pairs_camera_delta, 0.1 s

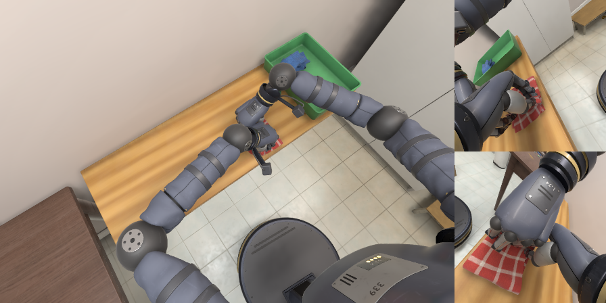R 76 -70 785, 1 34 94, -82 54 -19, 0, tips 17 43 122, 24 58 125, 7 57 124, -10 43 56, -22 42 51. L 120 -11 763, 1 34 94, -82 54 -19, 0, tips 15 -43 123, 24 -52 125, 7 -53 125, -10 -43 56, -22 -42 51. Base. Camera 751, -1 -34 -94

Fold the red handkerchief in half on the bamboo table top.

R: position x=-2 y=+4 z=+8 rotation rx=-1.1 ry=-1.9 rz=+0.7 thumb thumb_x=+2 thumb_y=+19 thumb_z=-9 index index_x=-3 index_y=-13 index_z=-6 middle middle_x=-1 middle_y=-11 middle_z=-6 ring ring_x=+0 ring_y=+0 ring_z=+1 little little_x=+1 little_y=-1 little_z=+0 | L: position x=-2 y=+3 z=+7 rotation rx=-0.3 ry=+0.0 rz=+0.0 thumb thumb_x=+1 thumb_y=-10 thumb_z=-4 index index_x=-2 index_y=+5 index_z=-2 middle middle_x=-1 middle_y=+6 middle_z=-3 ring ring_x=+0 ring_y=+0 ring_z=+0 little little_x=+1 little_y=+1 little_z=+0 | base forward=+0 left=+0 turn_left=+0.0
